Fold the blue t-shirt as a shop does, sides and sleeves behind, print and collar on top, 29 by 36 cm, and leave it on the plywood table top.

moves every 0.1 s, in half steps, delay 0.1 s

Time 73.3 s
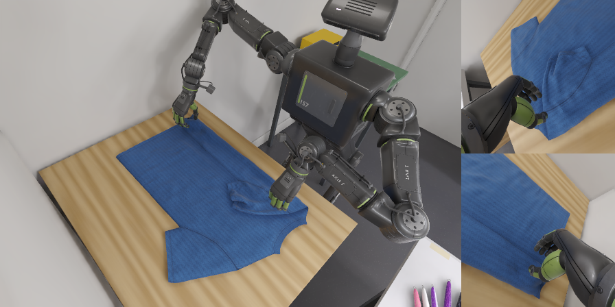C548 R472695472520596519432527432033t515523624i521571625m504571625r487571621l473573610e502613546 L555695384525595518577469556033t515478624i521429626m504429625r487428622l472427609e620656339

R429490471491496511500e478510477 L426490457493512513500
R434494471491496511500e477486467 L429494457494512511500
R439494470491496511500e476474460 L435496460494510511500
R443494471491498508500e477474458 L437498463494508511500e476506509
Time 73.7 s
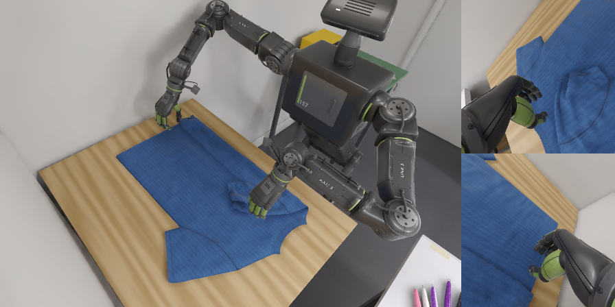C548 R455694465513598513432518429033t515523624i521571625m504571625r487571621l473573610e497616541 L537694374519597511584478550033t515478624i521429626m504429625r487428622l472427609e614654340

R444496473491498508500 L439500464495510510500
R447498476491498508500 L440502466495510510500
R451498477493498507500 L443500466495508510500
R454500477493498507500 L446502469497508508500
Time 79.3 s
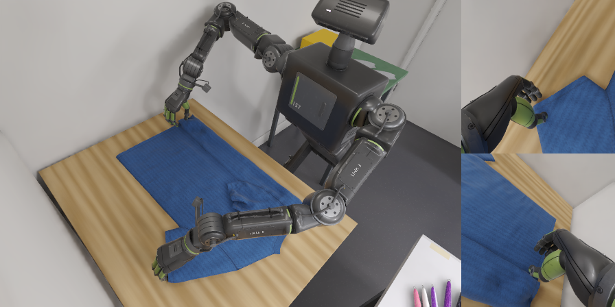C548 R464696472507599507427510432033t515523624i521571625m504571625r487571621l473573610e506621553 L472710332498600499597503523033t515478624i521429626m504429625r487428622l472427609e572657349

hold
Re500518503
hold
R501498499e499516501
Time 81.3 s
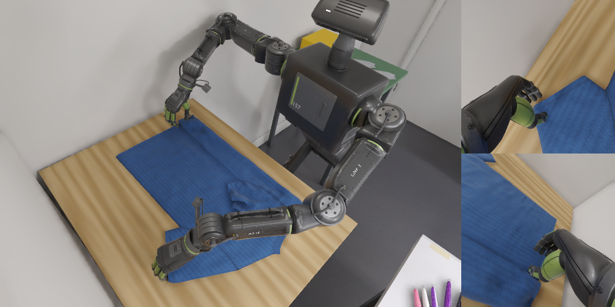C548 R464696472508599507428510432033t515523624i521571625m504571625r487571621l473573610e507632555 L472710332498600499597503523033t515478624i521429626m504429625r487428622l472427609e572657349

hold
R504498499e500510500 Le497500503
Re503512500
hold
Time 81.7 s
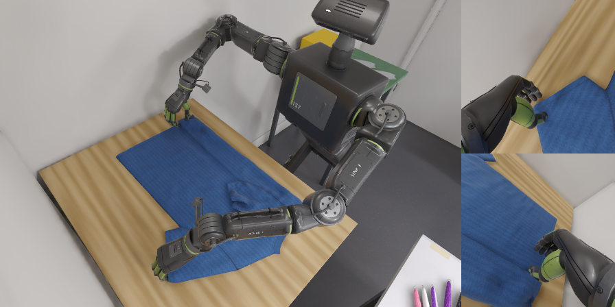C548 R464696472507599507427510432033t515523624i521571625m504571625r487571621l473573610e508634555 L472710332498600499597503523033t515478624i521429626m504429625r487428622l472427609e572657349

hold
hold
hold
R487498493
R472498482499500501500
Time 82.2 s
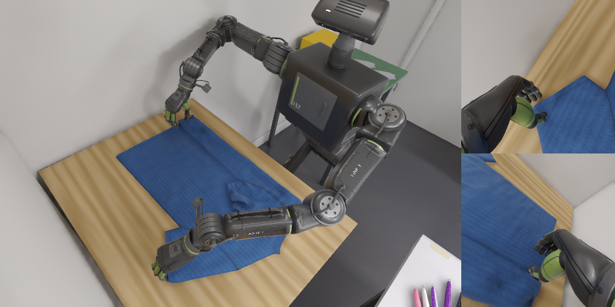C548 R463696472507599507427510432033t515523624i521571625m504571625r487571621l473573610e508635556 L472710332498600499597503523033t515478624i521429626m504429625r487428622l472427609e572657349

R461498476498500504500
R458498476
R456498473497500503500
R451498472497500503500
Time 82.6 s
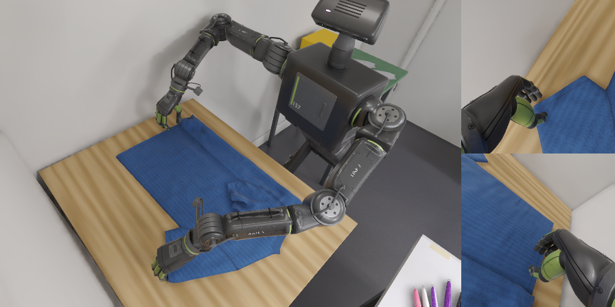C548 R454696467506600506427509432033t515523624i521571625m504571625r487571621l473573610e501631550 L472710332498600499597503523033t515478624i521429626m504429625r487428622l472427609e572657349

R447498470497502506500
R446500469
R443500466497500506500
R444500464496500504500
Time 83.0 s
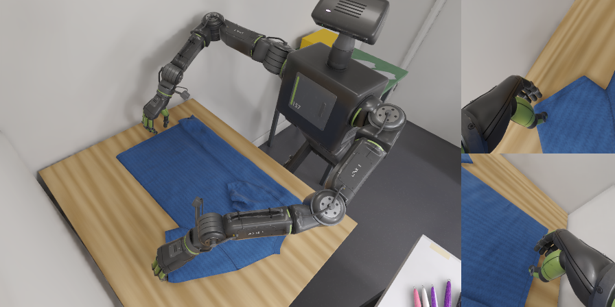C548 R442696460504600504427506432033t515523624i521571625m504571625r487571621l473573610e494628542 L472710332498600499597503523033t515478624i521429626m504429625r487428622l472427609e572657349

R444500464496500504500
R446502466497500506500
R447502467497500506500
R449502469497500506500
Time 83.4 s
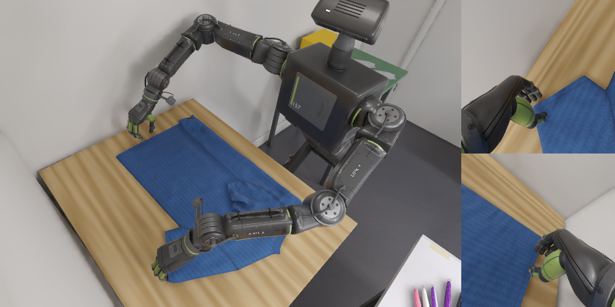C548 R430698452502600501427502432033t515523624i521571625m504571625r487571621l473573610e487626531 L472710332498600499597503523033t515478624i521429626m504429625r487428622l472427609e572657349

R451504469497500506500
R456506470497500506500
R460508472
R463512475
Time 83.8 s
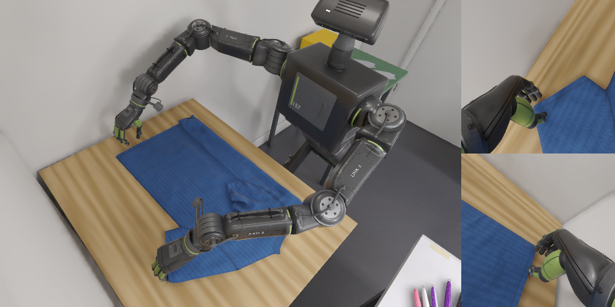C548 R419699445499600499427499432033t515523624i521571625m504571625r487571621l473573610e482627521 L472710332498600499597503523033t515478624i521429626m504429625r487428622l472427609e572657349

R468522478500500503500
R474530481e489518456
R479530484e490518457
R483524485
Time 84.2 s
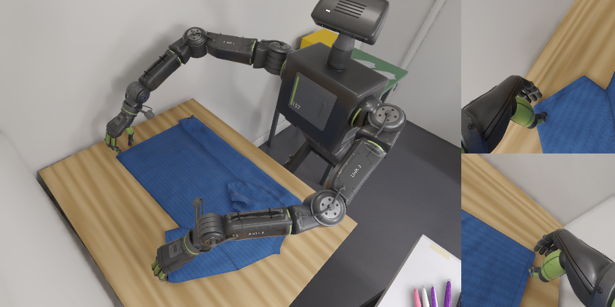C548 R412705441499600499427498431033t515523624i521571625m504571625r487571621l473573610e478630512 L472710332498600499597503523033t515478624i521429626m504429625r487428622l472427609e572657349

R492514491
hold
hold
hold
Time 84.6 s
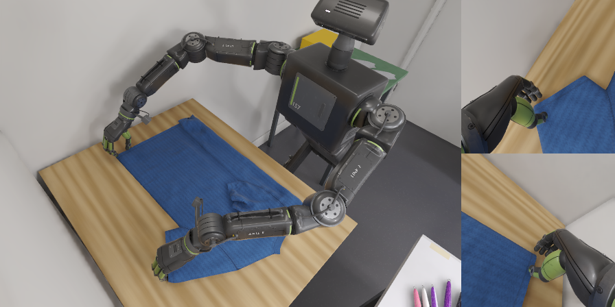C548 R409709439499600499427498432033t515523624i521571625m504571625r487571621l473573610e477633507 L472710332498600499597503523033t515478624i521429626m504429625r487428622l472427609e572657348

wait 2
R504498499 L503500503
R507502496 L505502506
R510506496 L505504509
R509506497 L507506507
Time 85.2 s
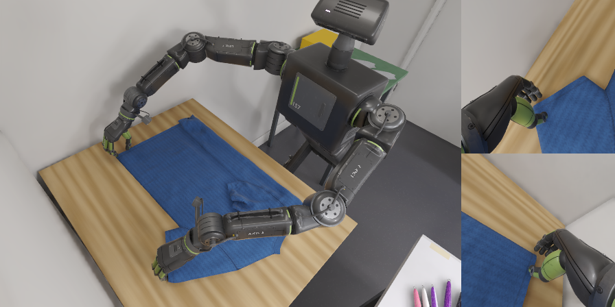C548 R410709439499600499427498432033t515523624i521571625m504571625r487571621l473573610e477633507 L472710332498600499597503523033t515478624i521429626m504429625r487428622l472427609e573657348

R509506497 L507508507
R509508497 L505508506
R506508497 L504508504
R504508499 L503510503
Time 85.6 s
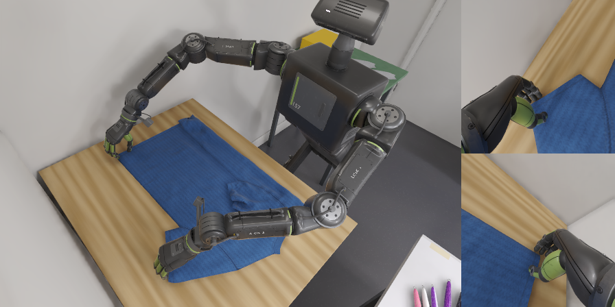C548 R411711438499600499427498432033t515523624i521571625m504571625r487571621l473573610e477634507 L473712334498600499597503523033t515478624i521429626m504429625r487428622l472427609e573659348

R504506499 L503510503
R504506499 L503508503
hold
R503498500
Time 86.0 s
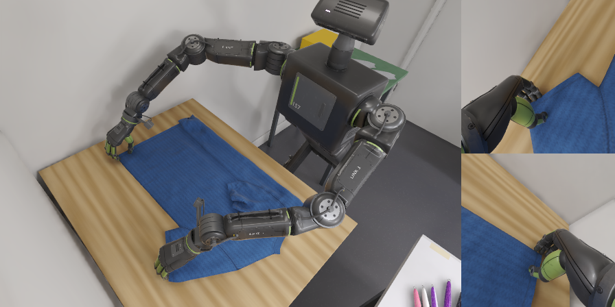C548 R411714438499600499427498432033t515523624i521571625m504571625r487571621l473573610e477635506 L473714334498600499597503523033t515478624i521429626m504429625r487428622l472427609e573660349

hold
hold
hold
R504500499 L504500499
R504502499 L503504500
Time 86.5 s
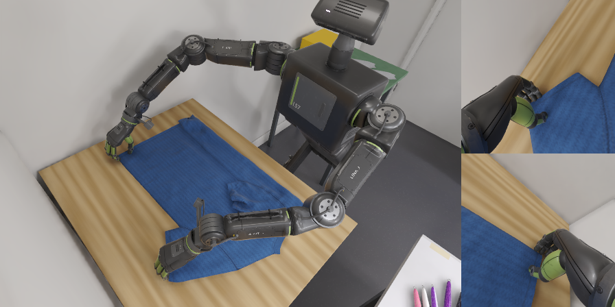C548 R411714438499600499427498432033t515523624i521571625m504571625r487571621l473573610e477635506 L473715334498600499597503523033t515477624i521429626m504429625r487428622l472427609e573660349

R503502500 L503506500
R503504500 L504506499501500499500
R503504500
R503506500 L503506500
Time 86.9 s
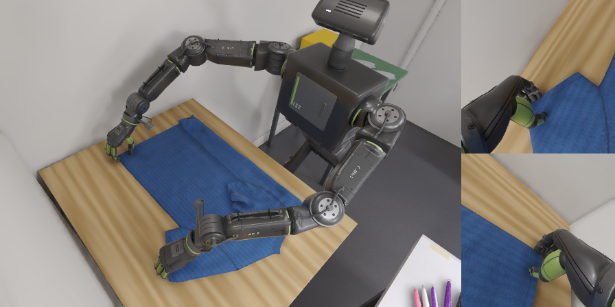C548 R411714438498600498427498432033t515523624i521571625m504571625r487571621l473573610e477636505 L473715334498600499597502523033t515477624i521429626m504429625r487428622l472427609e573660350

hold
L503508500
hold
hold
R503504500501500499500 Li500500499
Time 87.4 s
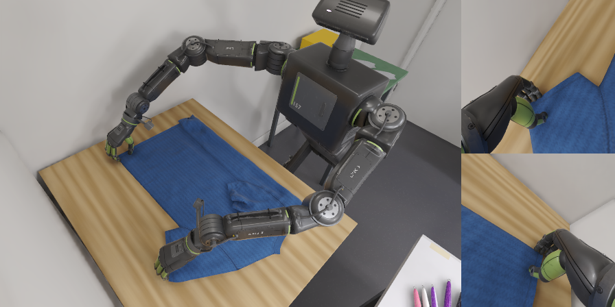C548 R411715437499600499427498432033t515523624i521571625m504571625r487571621l473573610e477636505 L472715334498600500597502523033t515478624i521429626m504429625r487428622l472427609e572660350

R503504500503500497500 L503506500500500497500t501499500
R501504499503500497500
R503504500
Li500500501m500499501
